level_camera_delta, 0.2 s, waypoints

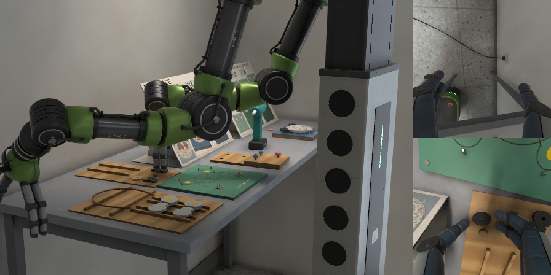R -134 471 1652, 0 100 0, -15 0 -99, 44, tips 0 -31 145, 12 30 146, -12 30 147. L -405 429 1102, -17 99 -3, -81 -12 57, 126, tips 0 75 145, 12 -74 147, -12 -74 147. Base. Camera 495, 0 23 97, 100 0 0

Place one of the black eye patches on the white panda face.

R500499500500498500492t500504500i500496500m500495500 L500500500500500500500 B500500500
